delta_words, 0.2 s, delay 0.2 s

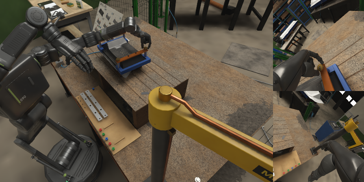R -271 452 595, -1 100 0, 94 1 -33, 96, tips 15 -12 123, 21 106 124, 4 106 125, -13 107 122, -28 104 102. L 25 693 1086, -1 100 0, -82 0 -57, 3, tips -1 -34 125, 31 -61 125, 6 -44 74, -10 -41 65, -21 -40 59. Base. Camera 1090, -4 73 69, 100 5 0

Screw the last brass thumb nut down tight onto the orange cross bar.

R right 0 L right 0 open 16t516511500i484489500m500500500r500500500l500500500 B500500500
